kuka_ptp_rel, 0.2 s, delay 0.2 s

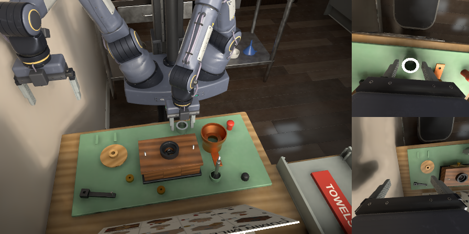R joints 0 8 -15 80 -17 87 -14, 412 -393 276, 0 0 -100, 0 100 0, 110. L joints -53 45 -20 107 -3 42 40, 369 -29 37, 0 0 -100, 0 100 0, 62. Torso joints 512. Base. Camera 977 -151 758, -67 11 -74, 17 99 0

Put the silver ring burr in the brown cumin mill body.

L: PTP_REL {A1 0.01, A2 0.07, A3 0.02, A4 -0.21, A5 0.00, A6 0.32, A7 -0.01}
L: GRIP(33.1)
